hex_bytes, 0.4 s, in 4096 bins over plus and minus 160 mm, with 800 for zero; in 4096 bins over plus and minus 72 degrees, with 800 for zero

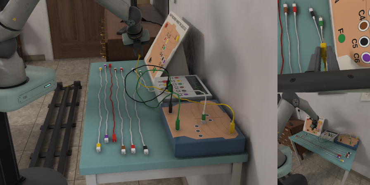R -12 430 1448, 10 85 53, 99 -16 7, 11. Base. Camera 567, -1 39 92, 100 3 0

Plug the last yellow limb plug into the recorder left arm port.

59B9EF4CE81C569594FFA800800800
